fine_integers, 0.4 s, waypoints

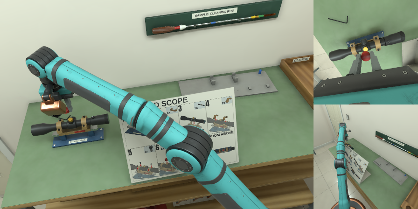R 605 741 1038, 1 -1 -100, -6 -100 1, 25. Base. Camera -147 447 1757, 69 -6 -72, -15 -99 -7
60523,74088,103846,31341,-992,88,2548,0,0,0

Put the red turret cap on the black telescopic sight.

60543,74214,99344,31337,-991,83,2071,-4,-1,-1
